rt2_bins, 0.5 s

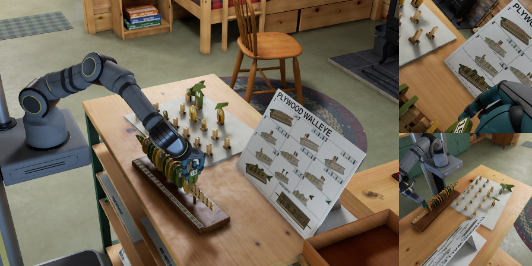R 404 -414 127, 0 5 -100, 99 15 1, 18, tips 13 18 104, 14 59 105, 5 38 52. Base. Camera -118 -1549 1059, 36 76 -53, 90 -43 0

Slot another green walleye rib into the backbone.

0 128 128 118 128 128 128 246 128 128 128 128 128 128 128 128 128 128 128 128
